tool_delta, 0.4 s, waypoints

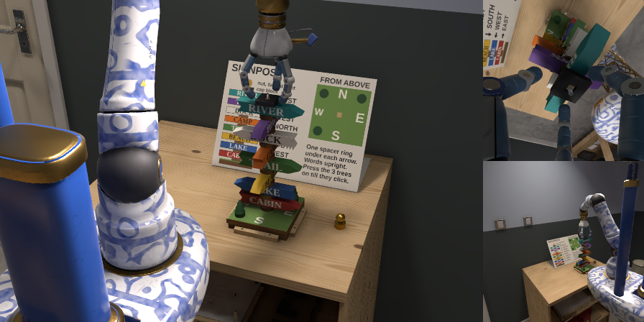R 54 566 1265, -2 100 -4, -38 -4 -92, 66, tips 0 -38 146, 36 22 147, -35 22 147. Base. Camera 1666, -1 51 86, 100 2 0

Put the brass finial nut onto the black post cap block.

R538501472500500490485t500505501i491493500m508494500 B500500500
